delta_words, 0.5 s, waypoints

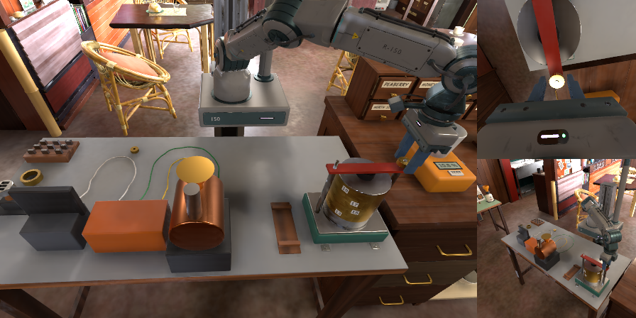R 407 411 440, -1 100 0, 4 0 100, 42. Base. Camera 659, 2 69 72, 100 -3 0

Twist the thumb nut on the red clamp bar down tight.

R down 1 tipaway 1 ccw 59 B500500500
